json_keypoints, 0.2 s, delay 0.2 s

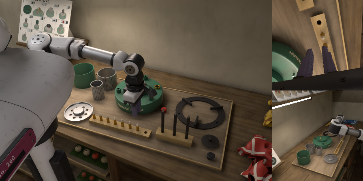R 551 -239 121, 0 1 -100, -97 23 0, 19. Base. Camera -163 -446 779, 77 22 -60, 23 -97 -5
{"arm": {"points": [550.5, -239.7, 240.5, 570.1, -243.1, 120.6, 531.7, -234.1, 120.5]}, "base": [0.0, 0.0, 0.000]}

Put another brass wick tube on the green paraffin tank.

{"arm": {"points": [530.9, -246.7, 186.2, 549.9, -250.3, 66.2, 511.5, -241.3, 66.3]}, "base": [-0.1, 0.1, 0.000]}
